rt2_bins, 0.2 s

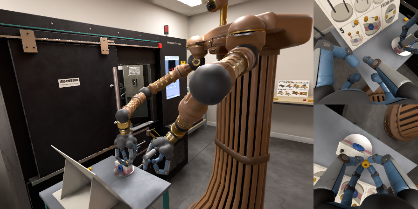R 649 -13 945, 0 0 -100, -38 93 0, 24, tips 0 -22 178, 22 0 179, 0 22 179, -22 0 179. L 567 183 1009, 71 -1 -71, 48 -72 50, 14, tips 0 0 178, 34 0 132, 0 -34 132, -34 0 132. Base. Camera 665 937 1492, -22 -95 -22, -97 23 -5

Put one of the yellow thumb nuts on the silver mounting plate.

0 128 128 128 128 128 128 214 128 124 128 131 128 128 128 134 128 124 128 128 128 128 128 128 128 128 236 128 128 128 128 128 128 128 128 128 128 128 128 128 128 128
